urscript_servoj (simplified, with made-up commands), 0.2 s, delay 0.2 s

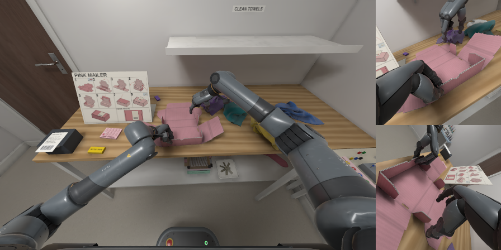R joints 62 35 -44 72 88 -70 -62, 689 -62 110, 26 2 -97, -8 100 0, 50, tips 17 2 124, 28 91 125, 6 44 75, -13 40 66. L joints 15 44 -37 127 24 -68 62, 515 87 55, -1 -34 -94, -100 5 -1, 0, tips 17 -38 123, 24 -52 124, 6 -51 122, -13 -50 121. Torso joints 607. Base. Head 0 46. Camera 130 0 563, 70 0 -72, 0 -100 0
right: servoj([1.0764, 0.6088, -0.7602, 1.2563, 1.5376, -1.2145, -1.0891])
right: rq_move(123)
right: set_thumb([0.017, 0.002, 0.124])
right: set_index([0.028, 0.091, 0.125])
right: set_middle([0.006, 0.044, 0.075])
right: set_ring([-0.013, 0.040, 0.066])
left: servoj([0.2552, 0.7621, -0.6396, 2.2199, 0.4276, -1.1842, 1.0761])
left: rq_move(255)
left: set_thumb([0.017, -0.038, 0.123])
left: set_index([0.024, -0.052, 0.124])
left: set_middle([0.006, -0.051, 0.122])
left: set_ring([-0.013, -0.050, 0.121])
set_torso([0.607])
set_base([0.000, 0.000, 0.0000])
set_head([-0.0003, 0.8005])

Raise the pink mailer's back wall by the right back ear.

right: servoj([1.0784, 0.6063, -0.7605, 1.2499, 1.5387, -1.2151, -1.0922])
right: rq_move(186)
right: set_thumb([0.017, 0.017, 0.124])
right: set_index([0.026, 0.073, 0.125])
right: set_middle([0.006, 0.043, 0.074])
left: servoj([0.2562, 0.7607, -0.6440, 2.2120, 0.4297, -1.1833, 1.0733])
left: set_thumb([0.020, -0.059, 0.114])
left: set_index([0.023, -0.038, 0.117])
left: set_middle([0.006, -0.046, 0.120])
left: set_ring([-0.013, -0.049, 0.120])
set_head([-0.0025, 0.8008])
